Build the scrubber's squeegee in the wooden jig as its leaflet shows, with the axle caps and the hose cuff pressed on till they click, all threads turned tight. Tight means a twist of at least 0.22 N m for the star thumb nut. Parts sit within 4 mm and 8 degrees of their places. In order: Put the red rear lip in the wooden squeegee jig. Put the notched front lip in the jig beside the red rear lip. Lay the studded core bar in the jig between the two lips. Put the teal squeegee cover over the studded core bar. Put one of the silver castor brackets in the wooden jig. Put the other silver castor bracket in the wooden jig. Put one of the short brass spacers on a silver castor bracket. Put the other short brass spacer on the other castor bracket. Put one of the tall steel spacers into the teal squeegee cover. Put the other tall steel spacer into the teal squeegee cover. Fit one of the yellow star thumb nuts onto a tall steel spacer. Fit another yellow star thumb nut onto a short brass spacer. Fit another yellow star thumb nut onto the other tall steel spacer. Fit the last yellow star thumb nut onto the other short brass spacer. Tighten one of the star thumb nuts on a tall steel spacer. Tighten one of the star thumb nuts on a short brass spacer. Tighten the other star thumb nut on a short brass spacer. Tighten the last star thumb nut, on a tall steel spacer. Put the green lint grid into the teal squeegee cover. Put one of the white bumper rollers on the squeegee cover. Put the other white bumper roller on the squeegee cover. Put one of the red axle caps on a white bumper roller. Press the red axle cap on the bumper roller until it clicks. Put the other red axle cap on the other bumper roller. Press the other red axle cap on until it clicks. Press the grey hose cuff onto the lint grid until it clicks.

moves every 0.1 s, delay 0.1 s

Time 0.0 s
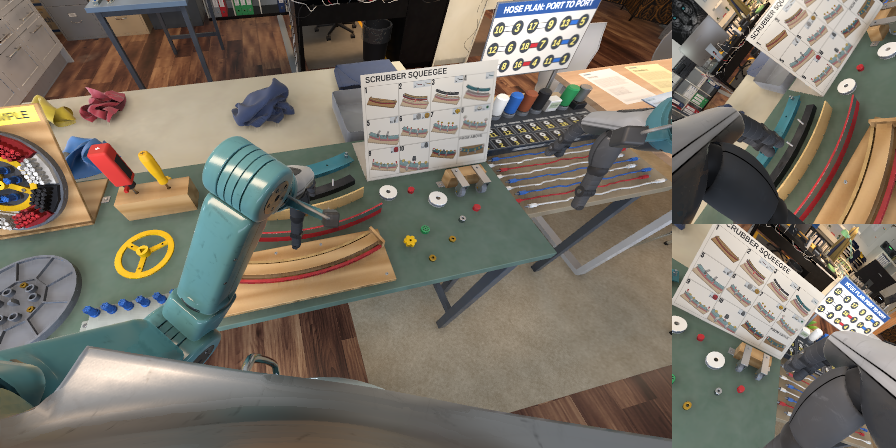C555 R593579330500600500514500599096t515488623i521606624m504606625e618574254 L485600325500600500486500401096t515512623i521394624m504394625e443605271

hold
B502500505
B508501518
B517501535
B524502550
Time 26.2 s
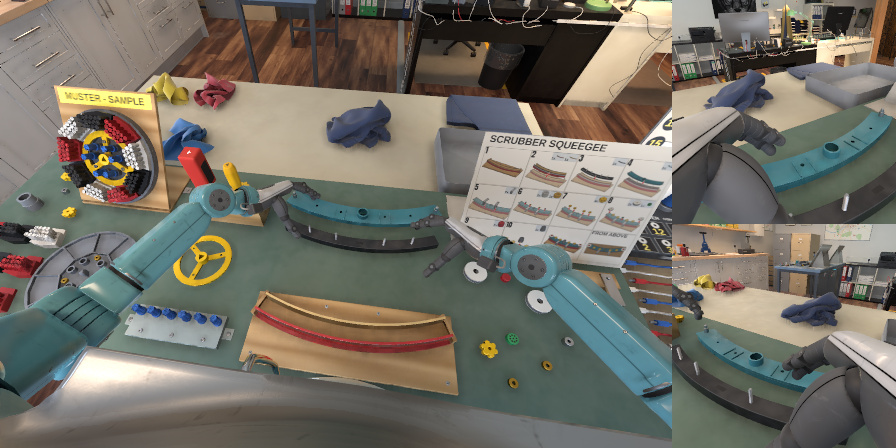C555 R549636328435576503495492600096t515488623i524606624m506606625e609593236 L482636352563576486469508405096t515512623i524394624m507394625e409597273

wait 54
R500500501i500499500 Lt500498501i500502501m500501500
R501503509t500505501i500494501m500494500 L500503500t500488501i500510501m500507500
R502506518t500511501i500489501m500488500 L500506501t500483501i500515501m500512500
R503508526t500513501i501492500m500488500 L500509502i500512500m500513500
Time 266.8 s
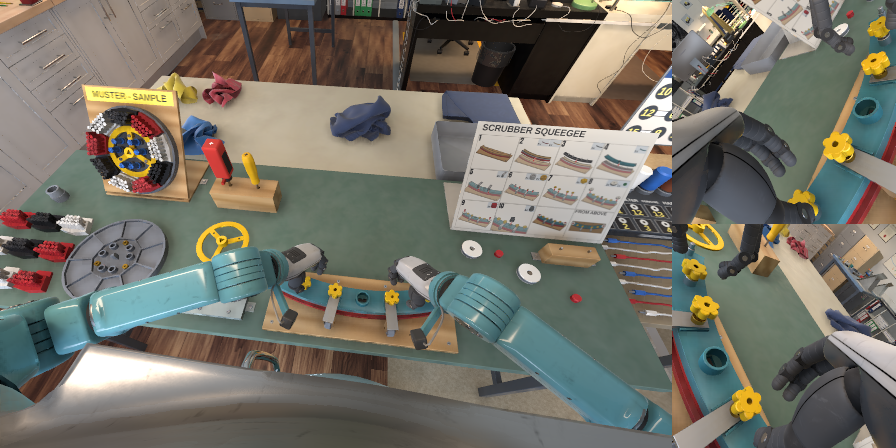C555 R537639304500600503451497587038t515520625i524574625m506574625e607594236 L486639311502600503449504414038t515480624i524426625m507426626e404597267

R510500501499463501500 L510500496500473501500e534522489
R511500501500463501500 L510501496500473500500e535519490
R511500502500464501500 L509501496500474500500
R510500502499464500500 L509500496500474501500
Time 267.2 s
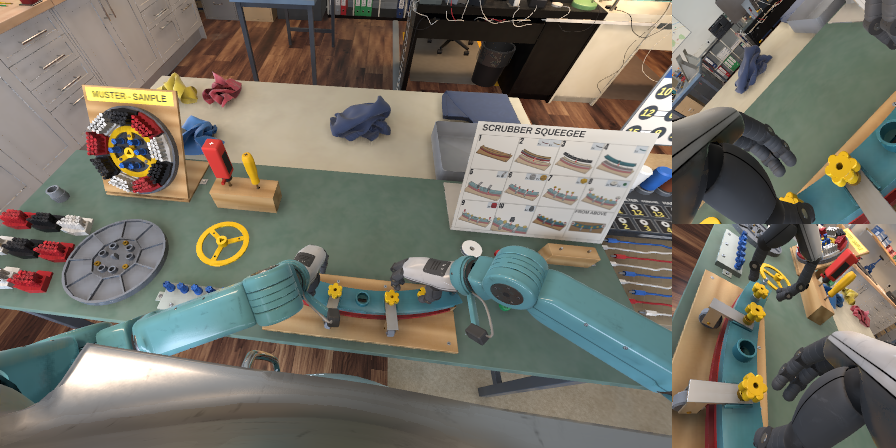C555 R541639304498600502413497549038t515520625i524574625m506574625e616582246 L490639310501600503487503401038t515480624i524426625m507426626e419605262

R509500502499463500500 L509500497500473501500
R509500502500463501500 L509501497500473501500
R508499502500463501500 L508501497500474501500
R507500501500463500500 L507500497500474501500
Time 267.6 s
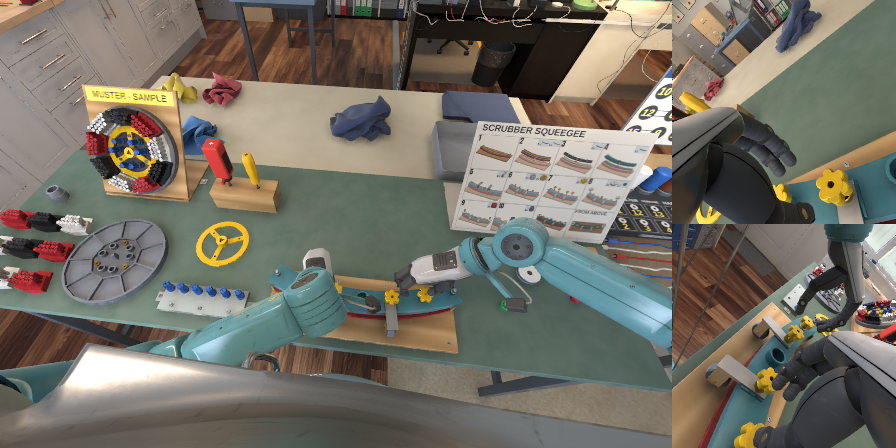C555 R545639305497600500400497498038t515520625i524574625m506574625e614578256 L494639309499600503526503404038t515480624i524426625m507426626e436610257

R506500501500463500500 L507500498501474500500e535501496
R506501501500464500500 L507501498501475500500e532499498
R509503502500472499500 L508503498500483500500
R511505501500482499500 L509505497500492500500
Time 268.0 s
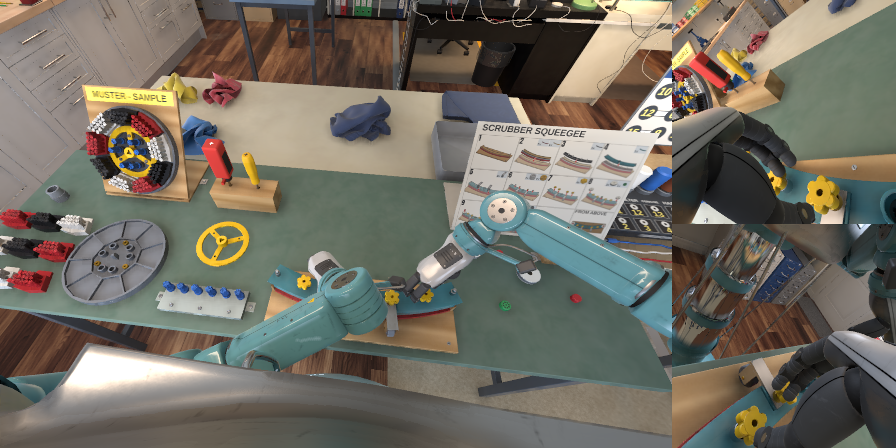C555 R548639305496600499415496448038t515520625i524574625m506574625e607578266 L497639308498600503559503420038t515480624i524426625m507426626e449610255

R508504500500492499500 L506504497500497500500
hold
R500500501500500500500 L501500500
R500500501
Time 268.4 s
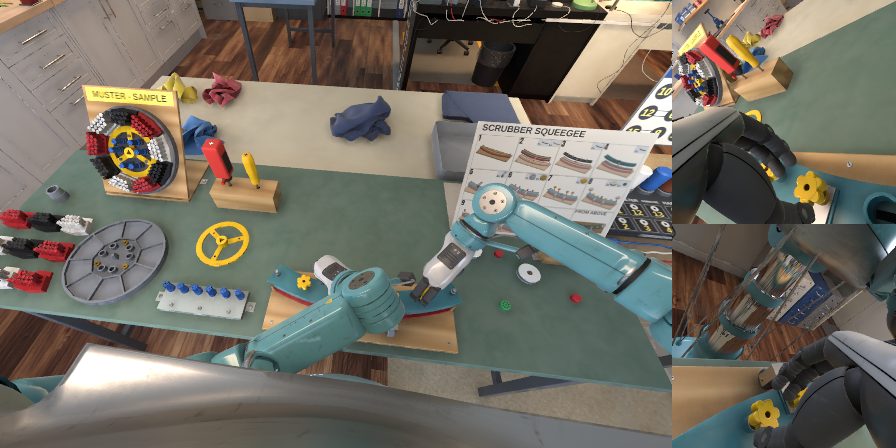C555 R550641305497600498421497439038t515520625i524574625m506574625e606578267 L499641307498600503563503422038t515480624i524426625m507426626e451610255

hold
R500501500
R499504499500499500500 L501504501
R499508499 L502508502
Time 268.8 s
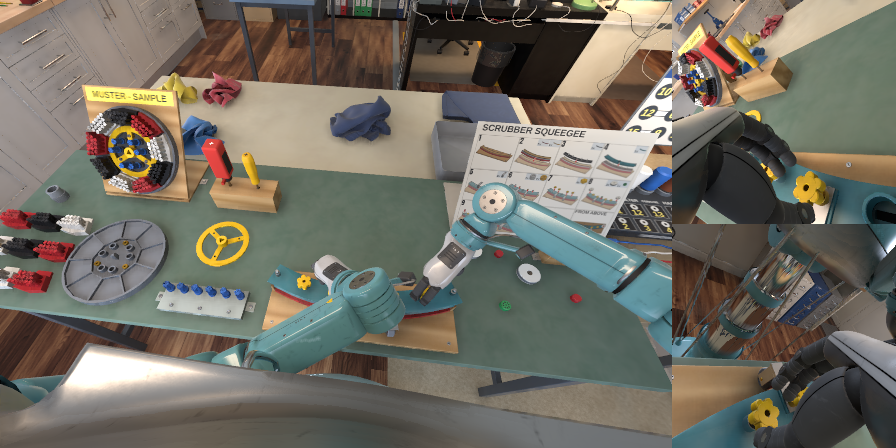C555 R550641305497600498421496439038t515520625i524574625m506574625e606578267 L499641307498600503563503422038t515480624i524426625m507426626e451610255

R500511499500499500500 L502510501500501500500
R500511500500499499500 L501510501e497500504
R499509500 L500509500e497499505
R499507500t500503500i500499501m500497500 L500508500t500497500i500502500m500503500
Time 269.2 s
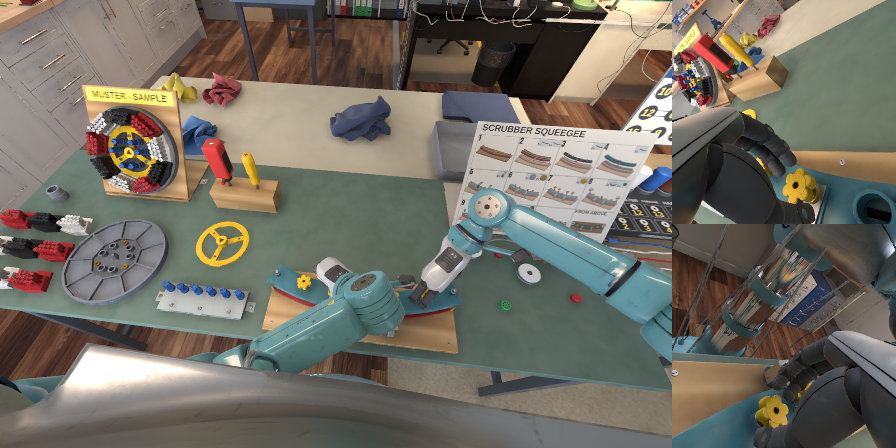C555 R550645305498600498422497437038t515520625i524574625m506574625e604580268 L499645308498600503562504422038t515480624i524426625m507426626e450610256

R501505500t500509500i500493501m500492500 Lt500492500i500508500m500509500
Rt500511500i500489500m500489500 L500502499t500489500i500512500m500512500
R502500500t500503499i500498499m500498499 Lt500496499i499502500m499502499
Rt501509497i499497499m500496498 L500500498t501489497i499502499m499504497
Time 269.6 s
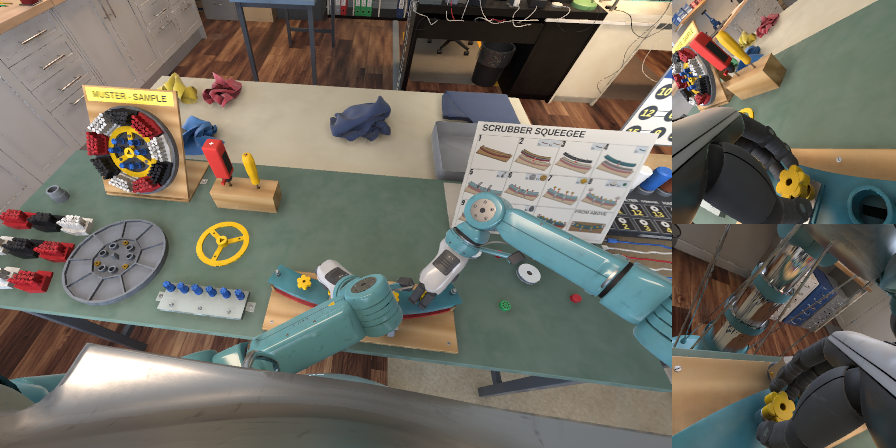C555 R550647305498600498422497437025t515527625i524567626m506567626e604580268 L499647307498600503562504422026t515474625i524434626m507433626e450610256

R502500500t502519494i498494498m499491496 L500501498t502480493i498507497m499508495
R502500499500503500500t502523492i498489497m499487495 L500500499500503500500t502477492i499511497m500510496
R500500499500522500500 L499500501500522500500t502480493i499512496
R499500498500542500500t501520493i499490497m500484494 L498500502500542500500t502479493i498514496m500509498
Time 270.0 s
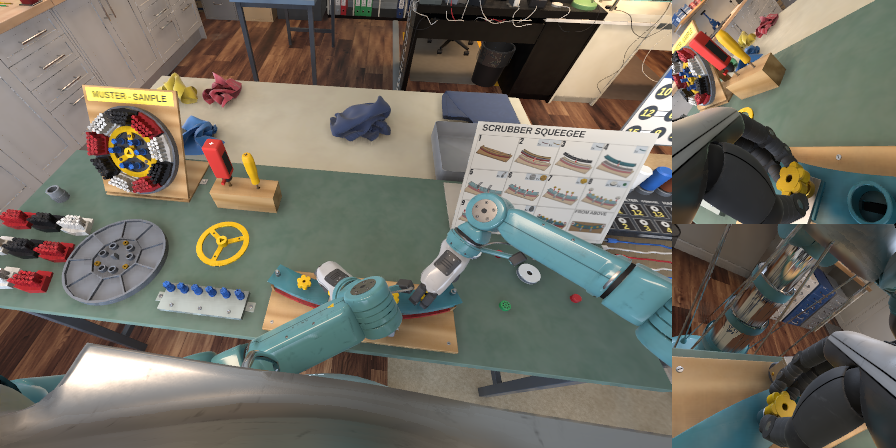C555 R551647305498600498419497441020t516532623i523565624m506568625e606580264 L499647307498600503558503418019t515469623i524432625m506437623e446610256

R499500498500552501500 L498500502500552500500i498515496e440494519
R499500499500554501500i499492498 L499500502500554500500t503479493i498514496
R499501499500553500500 L499500502500553500500
R498501499501552500500e510508459 L500501502499552500500e448473531
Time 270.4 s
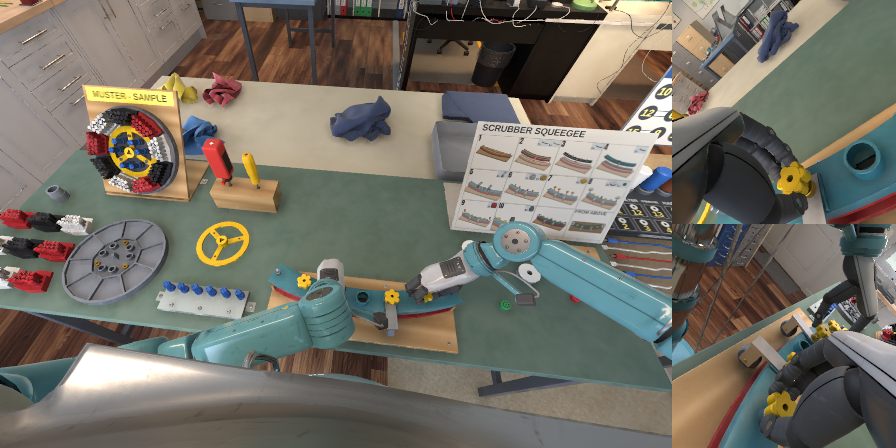C555 R550647304497600500401497512019t515532623i524564624m506568625e617580248 L499647308500600504487504401019t515469623i524433625m506438624e422605264

R497500500501551501500e492527451 L501501502499552500500
R497500500500551501500e477537450 L501501502499552500500
R497500501500552500500 L501501501499552499500
R498500502501552500500 L501501501498552499500
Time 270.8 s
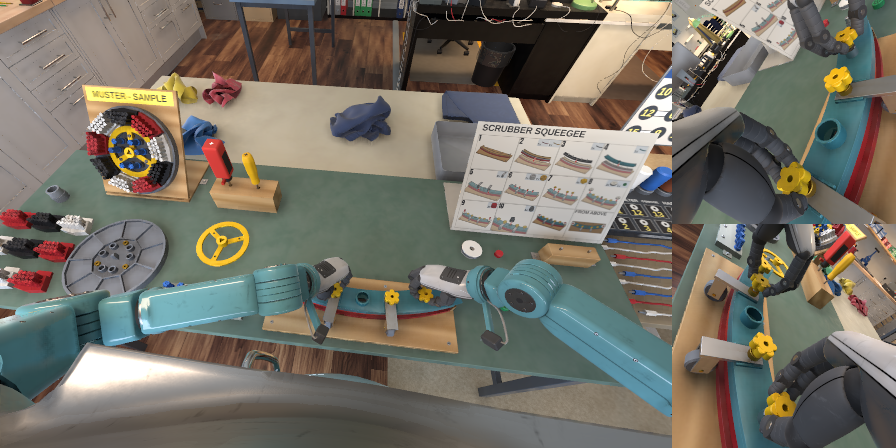C555 R549647304498600502436497576019t515532623i524563624m506567625e610593228 L499647308502600503422503438019t514469623i524433625m506438624e406591280

R499500502501550500500 L502501501499548499500
R500500502501545499500 L502501502499543500500
R500500502500542499500 L501501502499540500500
R500500502500542499500 L501501502500540500500
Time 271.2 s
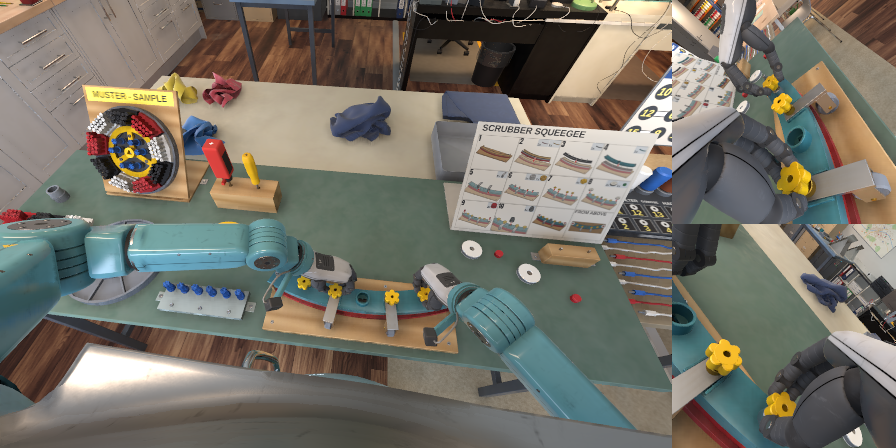C555 R549647305499600504499496600019t516531624i524563624m506567625e587607217 L499647309503600500400503501018t515469623i524433625m506438624e409575298

R500500502500542499500t499514495i499497499m500489496e444516500 L502501501500541500500
R500501502500544499500t498514496i499498499e461510517 L502501501500544501500
R501501503500548499500e466506528 L503501500499549501500
R502500502500542500500t499508498i500498500m500494498 L503500499499544500500t502488497i498508498m500503499
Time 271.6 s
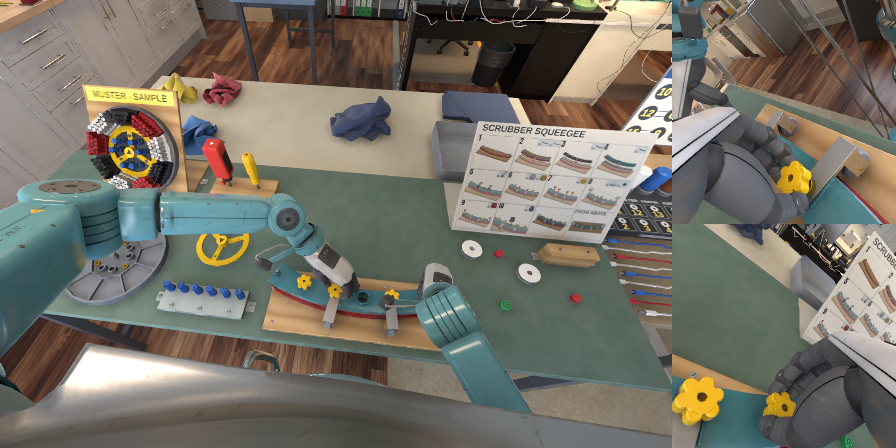C555 R549647306502600503559497580019t516531624i524563624m506567625e567612223 L500647309503600499419503559018t515469623i525433625m506438624e423573305

R502499501500523500500t501501500i500500501m500499500 L501500499499524500500t500499500i500501500m500501500
R503499500t501500500i500501500m500501500 L500500498t500501500i500499500m500499500
Rt501500500i500502500m500502500 L500500497500501501500t499501500i500499500m500498500
R503500499t500500499i500503500m500503500 L500500497t500502500i500498500m500498500
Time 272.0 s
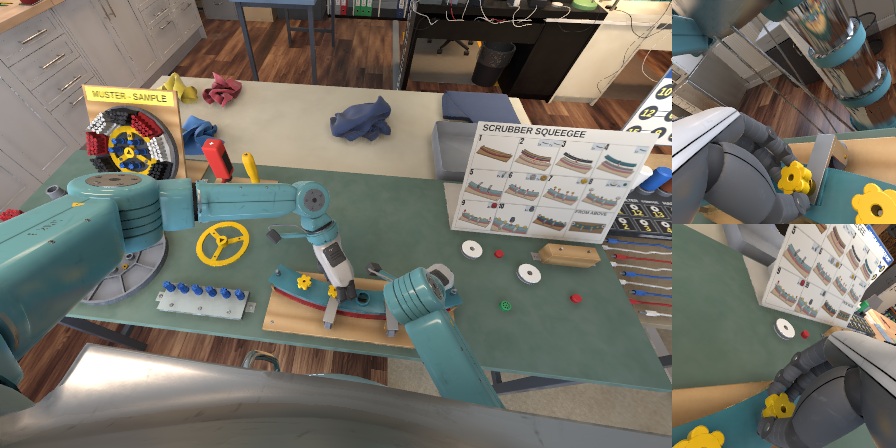C555 R549647306502600502581497559023t517528624i524564625m506568625e561612225 L500647309503600497441504580022t516471624i525431625m506437624e428573306

Rt499499499i500503500m500503500 Lt500502500i500498500m500497500
Rt498495499i500507500m500504500 Lt500506500i500496500m500491501
Rt497495500m500502500 Lt500507500i500498500m501490501
Rt497495500i500504500 Li499499500m501492501
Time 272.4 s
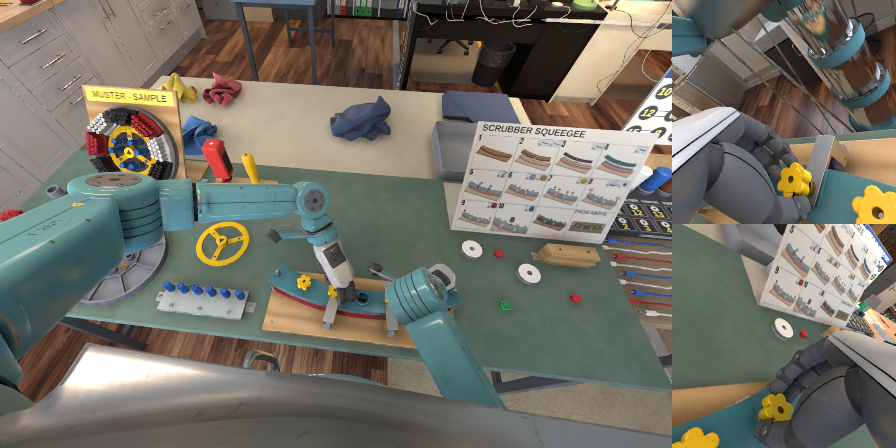C555 R550647306503600502581496559033t517523624i524570625m506572625e561612225 L500647308502600497441504581031t515475624i525428625m506431625e428573306

R499500501500489500500e515500498 L500500500500490500500t500502500m500498500
R499500501500469500500t499500501e546496494 L499500500500470500500m500501500
R500500499500455500500 L498500500501455500500
R500500498500453500500t500501500 L499500500501453500500
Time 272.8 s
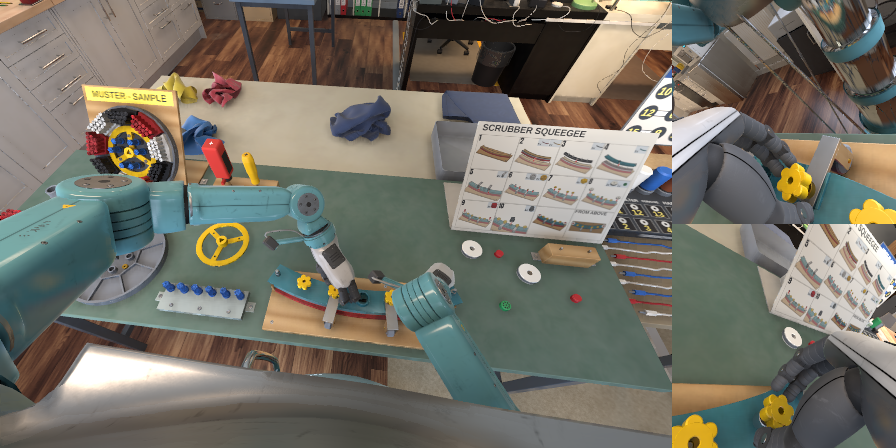C555 R550647306503600503560496580037t515520625i524572625m506572625e577610223 L500647308502600498421503561037t515479624i524428625m506427625e418573303

R499500498500455500500e561479498 L500500499500455499500e469508481
R499500499500456501500 L500500499499457499500e473524470
R500500499500456501500 L499499499500457499500
R500500499499454501500 L499500500501455500500
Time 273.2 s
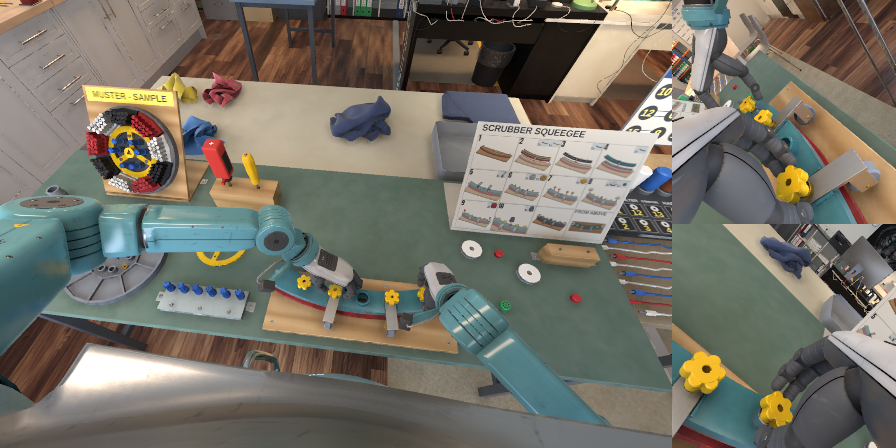C555 R549647305501600504499496600036t515521624i524572625m506572625e601600224 L500647308503600499400503500036t515479624i524428625m507428625e407580292

R500500499499451501500 L500500500501452500500
R501500500499450501500 L500500501501449500500
R502499500500452501500 L499499501501450500500
R502499500500454501500 L499499501501453500500
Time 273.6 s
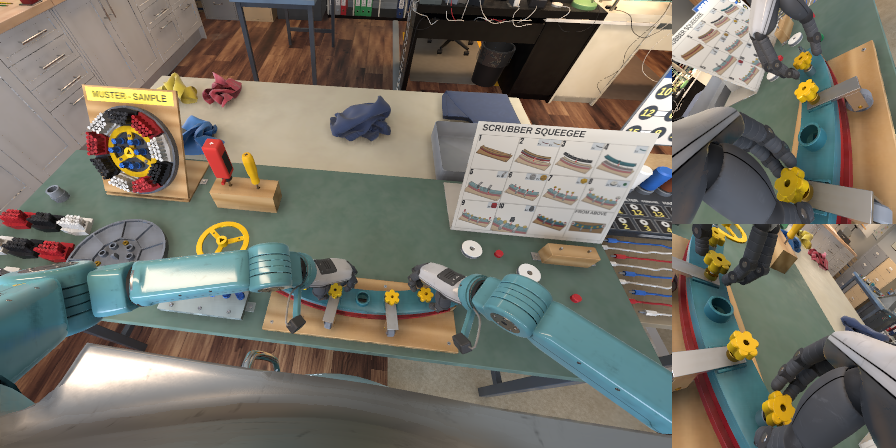C555 R549647305499600502434498575036t515521624i524572625m506572625e617584238 L500647308502600501424503436036t515479624i524428625m507428625e409596275

R502499501499455501500 L499500500501454500500
R502499502499455501500 L499501499501454501500
R500499502500453501500 L500501499500452501500
R499499501500449501500 L500501498500449501500e556517475
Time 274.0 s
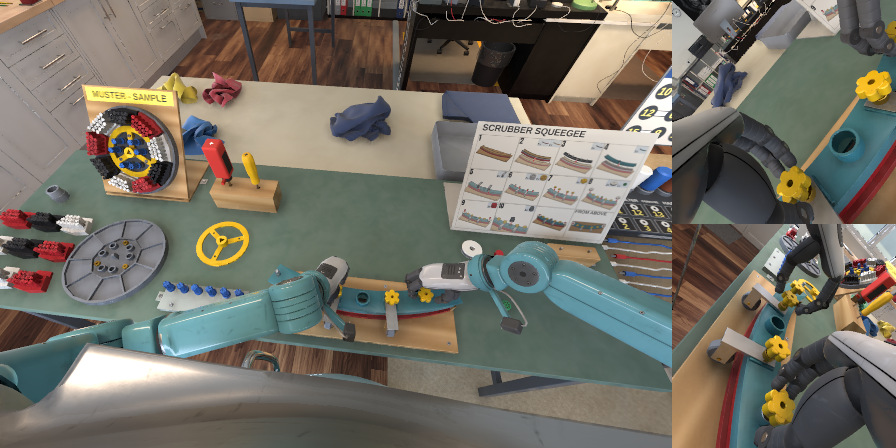C555 R550647305498600501402498519036t515521624i524572625m506572625e617578252 L499647308502600503481503402036t515479624i524428625m507428625e426608261

R499499501499446501500 L500501498500447502500
R500499501499445501500 L500500499500446502500e563504486
R500499501499457500500t500505500i500496501m500494500 L501500497500457501500t500495500i500506500m500505500e548499495
R500499501499478500500t500511500i500490501m500489500 L501500497500478501500t500490500i500511500m500511500
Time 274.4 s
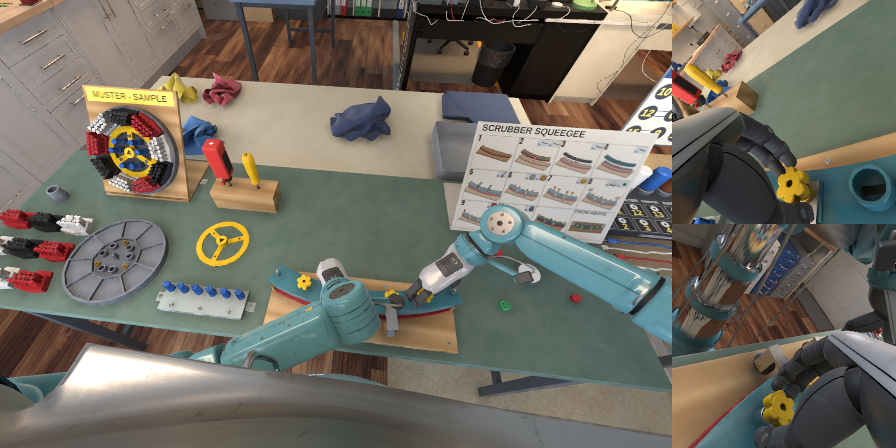C555 R550647305497600499416496446036t515521624i524572625m506572625e606579267 L499647308499600503553503415036t515479624i524428625m507428625e449610255

R500500500t500503500i500497500m500499499 Lt500499500i500501500m500501500
R501500500t501505499i499499499m500498498 L499500498t501492498i500502498m500502498
R502500500t502514496i498497498m500494497 L500501497t502484496i499506498m499506497
R502500500t502519494i498493498m500490497 Lt502480494i499509497m499509496
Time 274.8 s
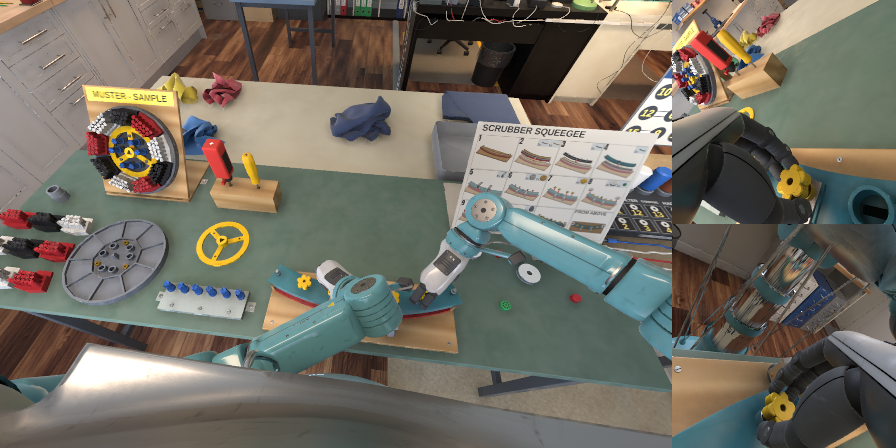C555 R551647305497600498423496437025t515528624i524567625m506568625e605579268 L499647307498600503562504422025t515473623i524433625m506433624e450610255

R501500499500512500500t501512496i499494498m500491497 L500500499500512500500t501486496m500505498
R500501498500533500500t500512496i499492498m500488496 L499500501500533500500i498511497m500504499
R499501498501548499500t500513496 L498500502500548500500e444497516
R499500498500554500500t500516495i499492498m499487496 L498500502500554500500t502486496i498512497
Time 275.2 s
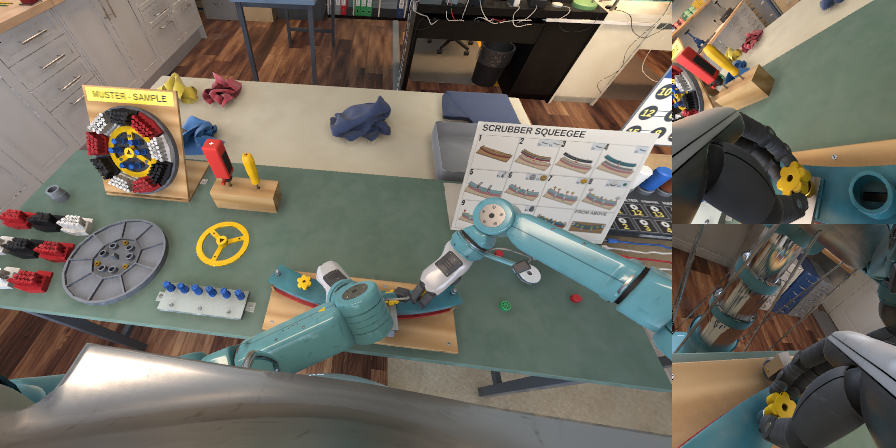C555 R551647305497600499407497463021t516531623i523565624m507568625e612579259 L499647307499600504536504407020t515470623i524433625m506437623e437610258

R500501499500555500500t501519494i499491498m499486496 L499501502499554500500t502483495i498513497m500505499
R499501499500553500500t502520493m499486495e514507457 L499501502499553500500t502481494i498514496m500506498e445477529
R498501500501551501500t502520493i499491497m500484494e500523451 L500501502500552500500t502479493i498515496
R498501500501551501500t501521493e488531451 L500501502499551500500t502478493i498516496m500507498
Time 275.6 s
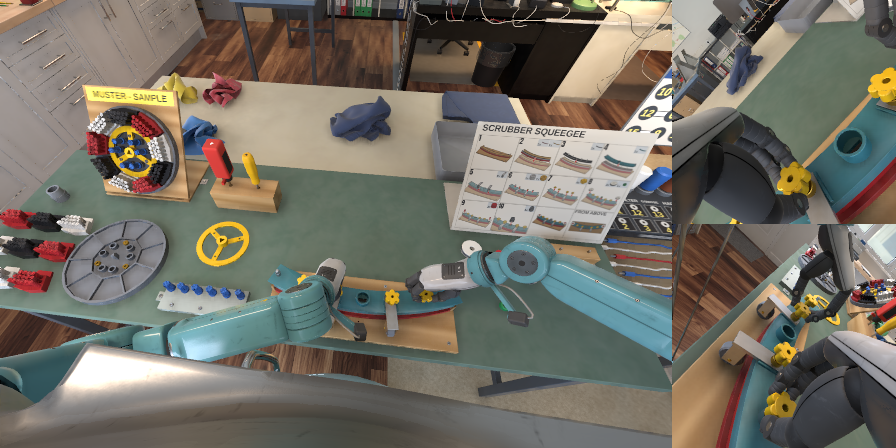C555 R550647304498600501408498539019t515531623i524563624m506567625e618582241 L499647308501600504459504409019t515470623i523433625m506438624e414601270

R498501501500551500500 L501501502499550500500
R498501501500551500500e465539459 L501501502499551500500
R499500502501551500500 L501502501499550500500
R500500502501548500500 L501502501499546500500
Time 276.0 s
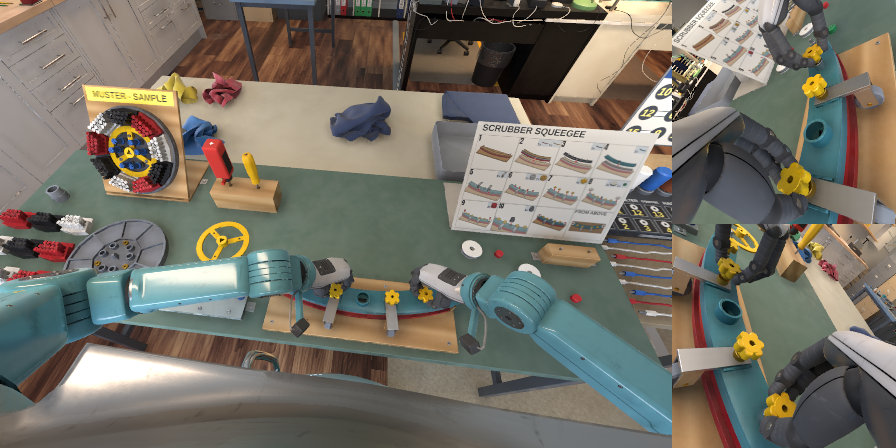C555 R549647304499600502458497591019t515531623i524562624m507567625e604598224 L499647308502600502408503461019t514470624i523434626m505438624e405584287

R500500502501544500500 L501502502499542500500
R501500502501542500500 L501502502499540500500
R501500502500542500500t501516495i499496499m499488496 L501502502499541501500
R501501502500542499500t500514495i499497499m499489496e447514503 L501502502499542501500
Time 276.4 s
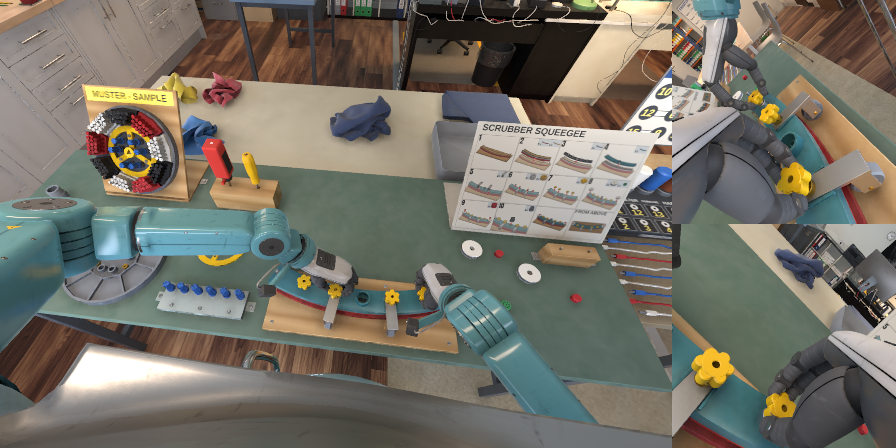C555 R549647305500600503521497598019t516531624i524562624m507567625e579609218 L500647309503600500402503521018t515469624i523433626m505438624e412573301

R501501502500545499500e462508520 L502501501499546500500
R501501502500549499500t499512496i499497499m500490497e467505530 L503501500500550500500t502482494i498514496m500506498
R502500501500535499500t500505499i500499500m500496499 L502501499500536500500t501492498i499506498m500503499
R502499500500515500500t500500501i500501500m500501500 L501500499500516501500t500501500i500499500m500499500
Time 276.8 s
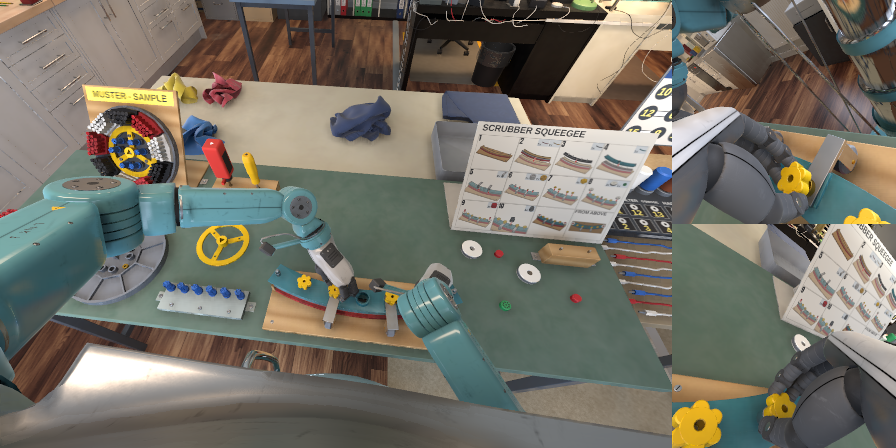C555 R549647306503600502577497564020t516530623i524563624m506567625e565612226 L500647309503600497436504577019t515469624i523433626m505438624e427573305

R503499499500503500500t500499500m500501500 L500500498i500499500
R503500499t500499500i500502500m500502500 Lt500501500i500499500m500498500
Rt499499499i500503500m500503500 L500501498t500502500i500498500m500497500
Rt499497499i500505500m500505500 Lt500504500i500496500m500494500
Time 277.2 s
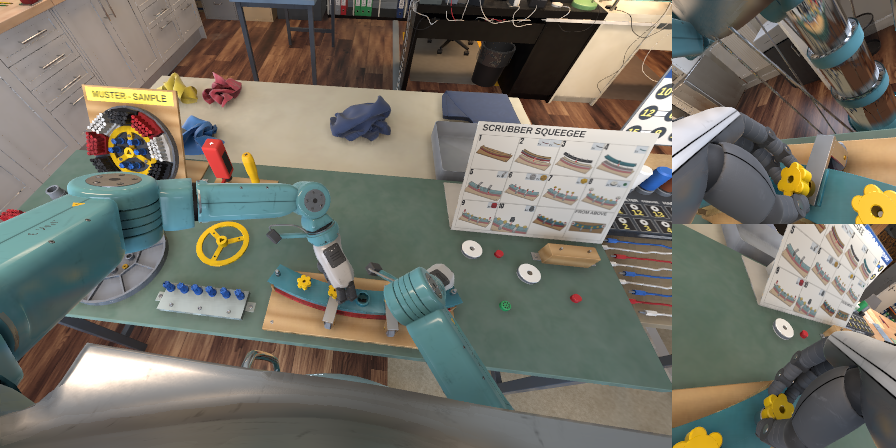C555 R549647306503600502581496559025t517526624i524565624m506568625e564612227 L500647308502600497441503581023t515472624i524431626m505437624e428573306

Rt498495500i500507501m500503500 L500500498t500507500i500495500m501491501
R501500500t498495500 Li500498499m501491501
R500500500500498500500t498496501 L500500500500499500500m501495501
R500500500500482500500t499499500i499501500 L500500500500482500500i500501500m500499501
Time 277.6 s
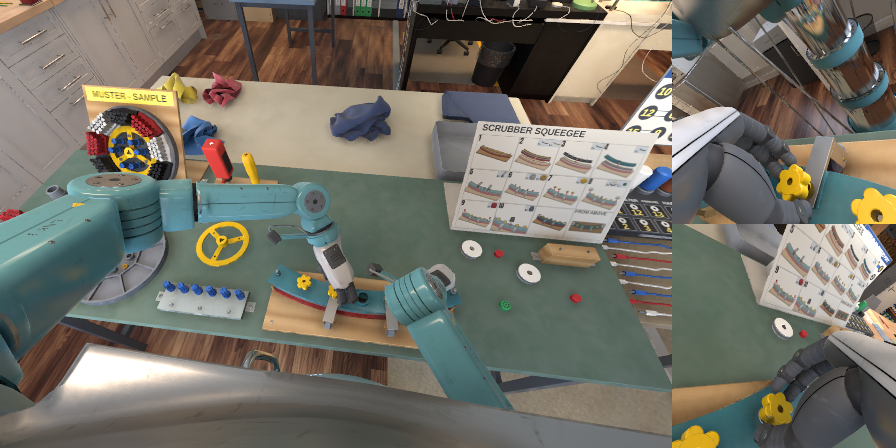C555 R550647306503600502580496559036t516521624i524572625m506572625e564612227 L500647308502600497441503581036t515478624i524427625m506427625e428573306

R500500500500461500500e550493488 L499500500500461500500m500501500
R500500499500452500500t500501500 L498500500500452500500
R499500498500453500500 L499500500500454499500
R499500499500455501500 L500500499500456499500e470514477
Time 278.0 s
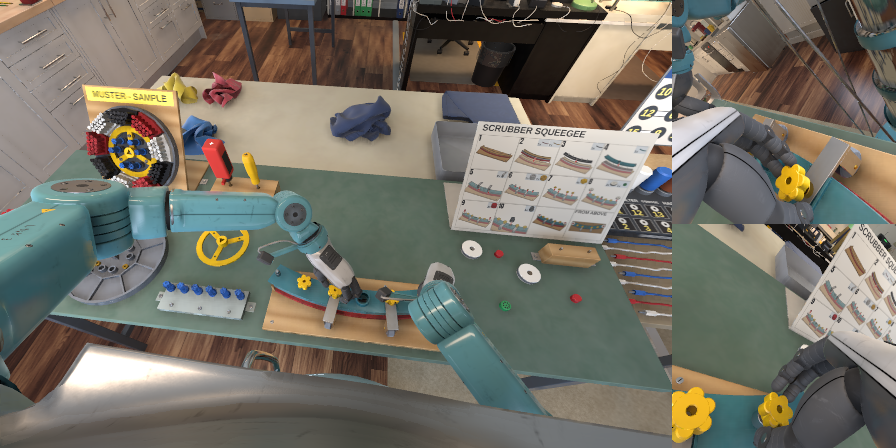C555 R550647306502600503539496592036t515521624i523572625m506572625e586607223 L500647308502600499408502540036t515479624i524428626m506427625e414573301

R500500500500456501500 L500500499500457499500e475528467
R500499499500456501500 L499500499500456499500
R500500499499453501500 L499499500501454500500
R500500499499450501500 L500499500501451500500
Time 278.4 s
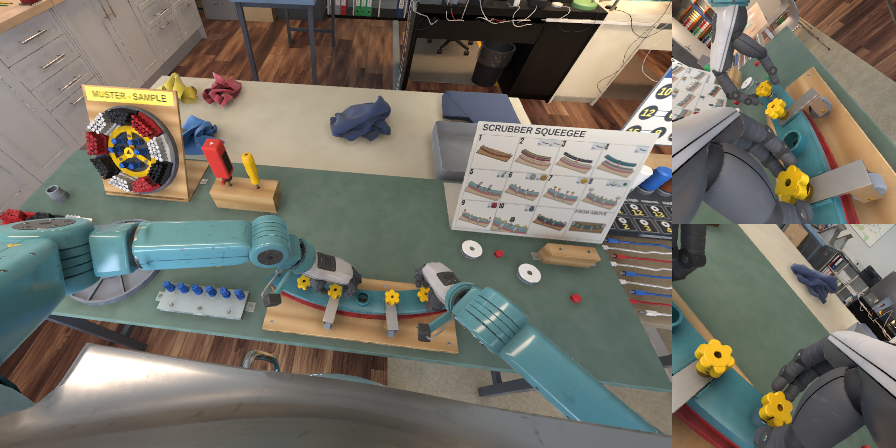C555 R549647305500600504475497597036t515521624i523572625m506572625e608595228 L500647308503600500403503477036t515479624i524428626m506427625e406585287

R501500500500451501500 L500500501501450500500
R502499500500453501500 L499500501501451500500
R502499500499455501500e515467539 L499500500501453500500
R503499501499457501500 L499500500501455501500
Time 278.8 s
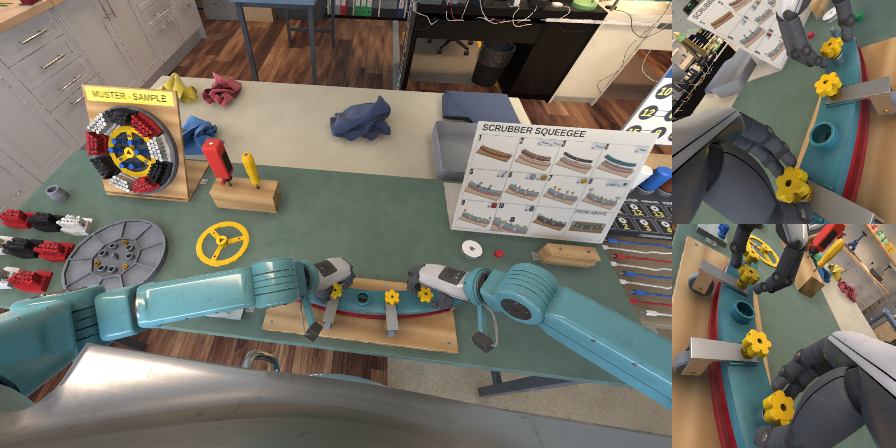C555 R550647305499600502418498558036t515521624i523572625m506572625e619579243 L500647308503600502441503419036t515479624i524428626m506427625e414601269

R502499502500457501500 L499500500501456501500
R500499501500452501500 L500501499500453501500e550521474
R500499501499448501500 L500501498500448501500
R500499501499446500500 L500501498500446502500
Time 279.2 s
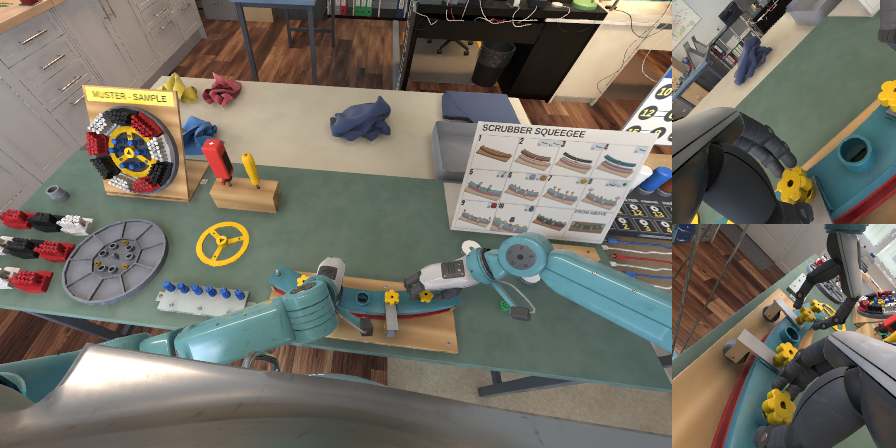C555 R550647305497600501400497494036t515521624i523572625m506572625e614578257 L499647308501600503505503400036t515479624i524428626m506427625e434610258

R500499501499447500500t500501500i500499500 L501501498500447502500t500499500i500502500m500501500e561502490
R500499501499463500500t500507500i500494500 L501500497500464501500t500494500i500508500m500507500
R500500501t500508500i500492500 L500499498500485501500t500489500i500511500m500511500
R501500499500497499500t500505499i500498500m500496499 Lt501495499i500503499m500502499
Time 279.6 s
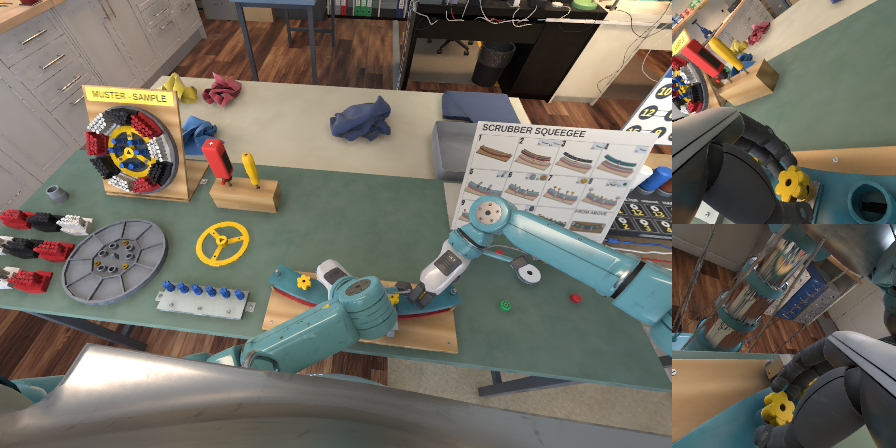C555 R551647305497600498422496438031t515525624i524569625m506572625e605578268 L499647307499600503561503421029t515476624i524433626m506432625e450610254

R502500499t501511497i499496499m500491498 L500500497t502488497i499505498m500503498
Rt501513496i499496498m500491497 Lt503480493i498510496m500506496
R501501500500502500500t500506498i500498499m500495498 Lt502480494i498512496m500508497
R500501499500518500500t500508498i500496499m500491498 L499500500500517500500t502487497i498511497m500506499e479501506
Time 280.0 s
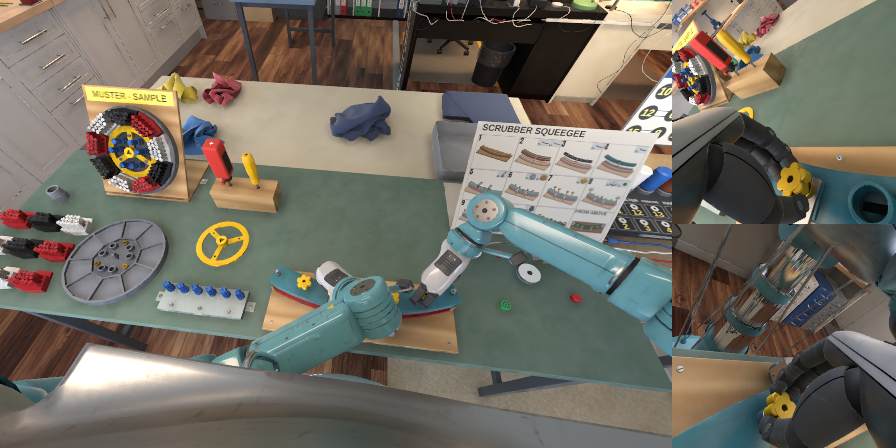C555 R551647305497600498422496437022t516531623i523566624m506569625e605578268 L499647307498600503562504422020t515470623i524433625m506436623e450610254

R500501498500539500500t500511497i500494499m500490497 L498500501500539500500m500504500
R499501498500551500500t501514496m500489497 L498501501500552500500t502485496i498513497m500504499
R499501499500554500500t502516495i499493498m500488496 L499501502500554500500t502481494i498514496m500505498e439488522
R500501499500550500500t502519494m499487496 L499501502499550500500t502479493i498515495m500506497
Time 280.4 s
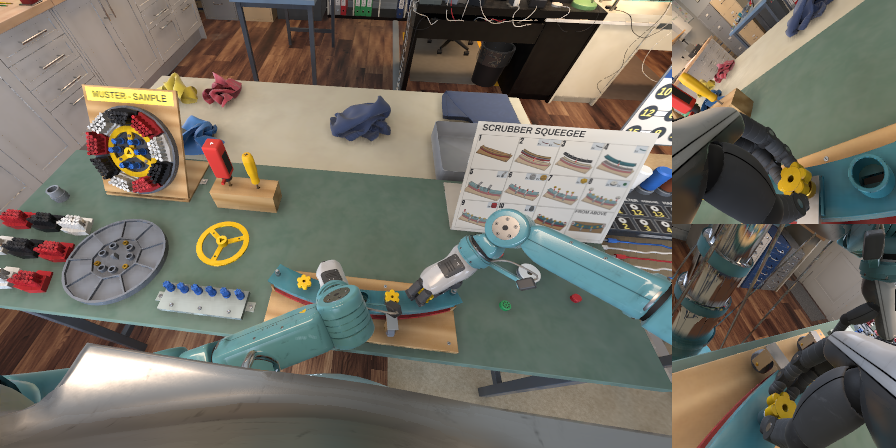C555 R551647304497600500401497489020t515531623i524564624m506568625e616578254 L499647307500600504510504401019t515470623i524433626m506438624e428608261

R500501500500545500500i498493498 L499501502499545500500
R499501500500543500500t502520493i498491498m499485495 L500501502500543500500t502478493i498517495m500508498
R499501500501542501500 L500501502500542500500m500507498e465472530
R499501500501542501500e492523467 L500501502499542500500
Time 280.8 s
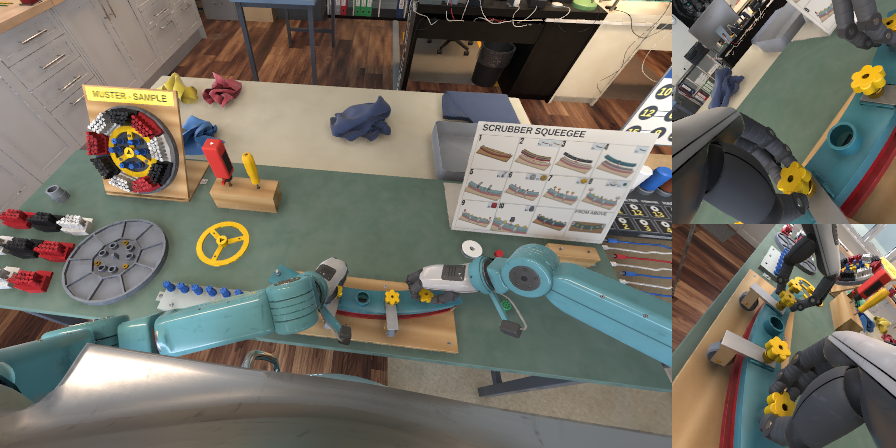C555 R550647304498600501415498552019t516532623i523564625m505568625e620579242 L499647308501600504447504416019t515469624i524433625m506438624e411599272

R498501501500544500500 L501501501499545500500
R499501502500549500500 L501502501499548500500
R500501502501550500500 L501501501499548500500
R500501502501546500500 L501501501499544500500
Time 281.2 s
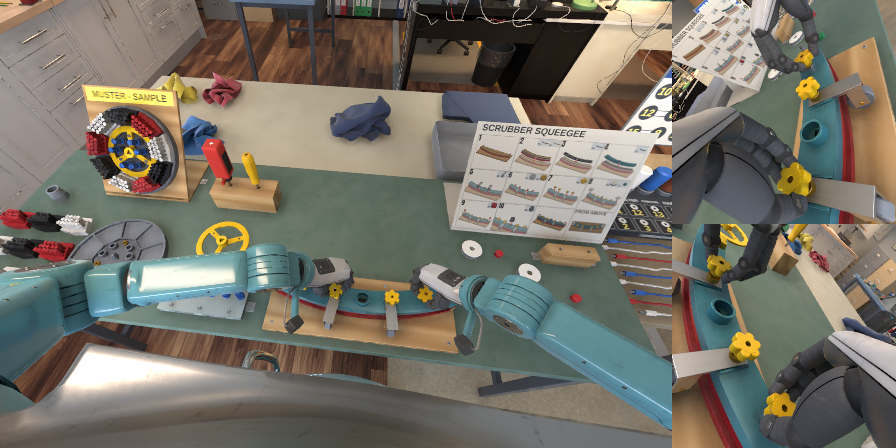C555 R549647304498600503465497593019t516532623i523563625m505567625e609594229 L499647308503600502406503467018t514469624i524434625m506438624e406583289

R501501502500543499500 L501502501499541500500
R501501502500542499500 L501502502499540500500
R501501502500542499500t499521492 L501501502499541501500
R501501502500543499500t498519493i499493497m500488495e446520503 L501501501500543501500
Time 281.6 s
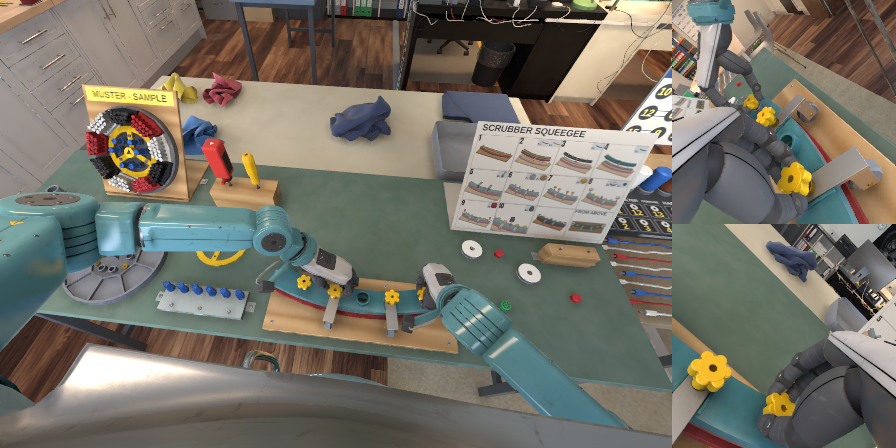C555 R549647305500600503527497596019t517531623i523563625m505567625e587607224 L500647309503600499404503527018t514469624i524434626m506438624e414573301

R502501503500547499500t499521492i499492497m500487495 L502501500500548500500
R502501502500545499500t499514495i499495498m500491497 L502501500499546500500t502486496i498512497m500505498
R502500501500527499500t500504499i500499500m500498500 L501500499499528500500t500497499i500503499m500501499
R503500500500509499500t501500500i500501500m500501500 L500500498500510501500t500501500i500499500m500499500
